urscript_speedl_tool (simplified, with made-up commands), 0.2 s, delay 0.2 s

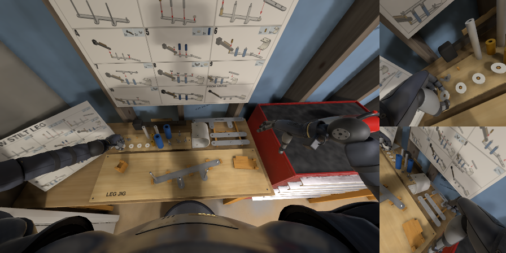R 344 471 276, -9 100 -1, -46 -3 89, 96, tips 15 -12 123, 21 106 124, 4 106 125, -13 107 122, -28 104 102. L -416 703 369, 5 100 4, 12 3 -99, 11, tips 15 -29 124, 16 -66 125, 7 -44 71, -10 -40 63, -21 -40 57. Base. Camera 721, 0 80 59, 100 0 0

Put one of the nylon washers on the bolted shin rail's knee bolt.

right: speedl(in_tool([0.000, 0.000, 0.000, 0.00, 0.00, 0.00]), a=5)
right: rq_move(0)
right: set_thumb([0.000, 0.000, 0.000])
right: set_index([0.000, 0.000, 0.000])
right: set_middle([0.000, 0.000, 0.000])
right: set_ring([0.000, 0.000, 0.000])
right: set_little([0.000, 0.000, 0.000])
left: speedl(in_tool([0.154, 0.072, -0.078, 0.00, 0.00, 0.04]), a=5)
left: rq_move(255)
left: set_thumb([0.000, 0.000, 0.000])
left: set_index([0.000, 0.000, 0.000])
left: set_middle([0.000, 0.000, -0.008])
left: set_ring([0.000, 0.000, -0.008])
left: set_little([-0.002, 0.000, -0.008])
set_base([0.000, 0.000, 0.00])
